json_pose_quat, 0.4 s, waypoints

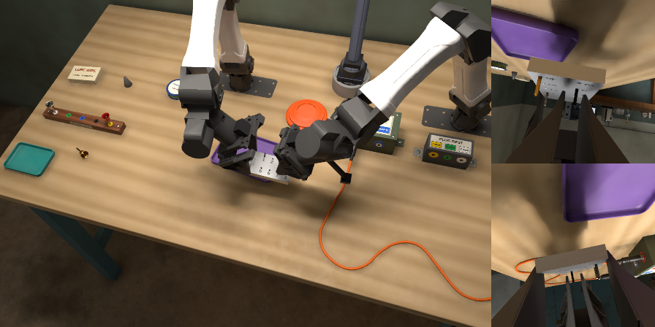R 359 -171 87, -7 64 -76, -100 -7 3, 60. L 363 -89 88, -1 -82 -57, 100 -2 1, 16. Camera 891 95 976, -49 -25 -83, -31 94 -10
{"right": {"position": [0.359, -0.171, 0.087], "rotation": [0.224, -0.681, 0.646, 0.262], "gripper": 0.060}, "left": {"position": [0.363, -0.089, 0.088], "rotation": [0.327, 0.636, 0.618, -0.328], "gripper": 0.016}}

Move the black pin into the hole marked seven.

{"right": {"position": [0.358, -0.171, 0.085], "rotation": [0.225, -0.682, 0.645, 0.262], "gripper": 0.055}, "left": {"position": [0.360, -0.082, 0.091], "rotation": [0.315, 0.635, 0.624, -0.327]}}
